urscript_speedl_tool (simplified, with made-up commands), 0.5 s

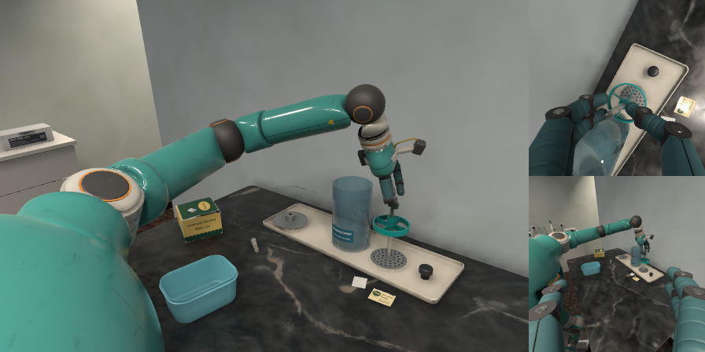R 193 148 101, -25 21 94, 97 -2 26, 126, tips 0 -75 146, 12 74 147, -12 74 147. L 260 339 693, 37 91 21, -30 33 -90, 22, tips 0 20 145, 12 -19 147, -12 -19 146. Base. Camera 508, -2 37 93, 100 6 0

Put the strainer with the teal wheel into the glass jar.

right: speedl(in_tool([0.000, 0.000, 0.000, 0.00, 0.00, 0.00]), a=5)
right: rq_move(0)
right: set_thumb([0.000, 0.000, 0.000])
right: set_index([0.000, 0.000, 0.000])
right: set_middle([0.000, 0.000, 0.000])
left: speedl(in_tool([0.007, -0.005, -0.015, 0.17, 0.06, -0.03]), a=5)
left: rq_move(210)
left: set_thumb([0.000, 0.000, 0.000])
left: set_index([0.000, 0.000, 0.000])
left: set_middle([0.000, 0.000, 0.000])
set_base([0.000, 0.000, 0.000])
